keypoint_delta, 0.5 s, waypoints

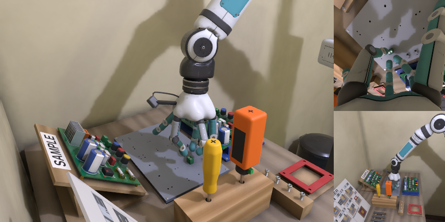R 49 379 532, -7 99 -14, 84 13 52, 22, tips 0 -18 146, 111 -36 131, 11 15 146, -12 17 146, -112 -37 129. Base. Camera 420, -1 45 89, 100 3 0

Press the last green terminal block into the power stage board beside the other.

R501503501503499501495499496t500499500i503499498m500501500r501498500l500501500 B500500500
